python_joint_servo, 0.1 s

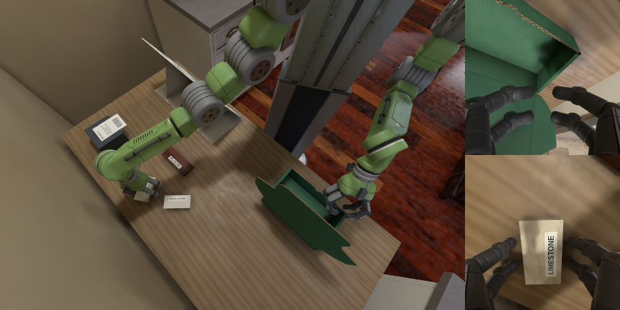R joints 45 22 25 36 30 -98 -107, 442 -553 815, 0 0 -100, -4 100 0, 71, tips 18 -44 146, 18 44 146, -18 44 146, -18 -43 146. L joints -21 -62 59 105 13 -85 -45, 385 130 957, 53 0 -85, 2 100 0, 22, tips 19 19 130, 18 -18 130, -18 -19 131, -18 19 130. Torso joints 807. Base. Camera 573 -184 1625, -40 -8 -91, -24 97 2
right.servo_j([0.778, 0.380, 0.428, 0.621, 0.525, -1.714, -1.870])
right.gripper.move(0.071)
right.move_thumb(0.018, -0.044, 0.146)
right.move_index(0.018, 0.044, 0.146)
right.move_middle(-0.018, 0.044, 0.146)
right.move_ring(-0.018, -0.043, 0.146)
left.servo_j([-0.365, -1.089, 1.028, 1.834, 0.234, -1.482, -0.781])
left.gripper.move(0.022)
left.move_thumb(0.019, 0.019, 0.130)
left.move_index(0.018, -0.018, 0.130)
left.move_middle(-0.018, -0.019, 0.131)
left.move_ring(-0.018, 0.019, 0.130)
torso.move(0.807)
base.move(0.000, 0.000, 0.000)

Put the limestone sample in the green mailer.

right.servo_j([0.778, 0.384, 0.424, 0.619, 0.523, -1.710, -1.872])
right.gripper.move(0.070)
right.move_thumb(0.018, -0.042, 0.144)
right.move_index(0.018, 0.042, 0.144)
right.move_middle(-0.018, 0.042, 0.144)
right.move_ring(-0.018, -0.042, 0.144)
left.servo_j([-0.365, -1.088, 1.028, 1.833, 0.234, -1.482, -0.781])
left.gripper.move(0.021)
left.move_ring(-0.018, 0.018, 0.129)
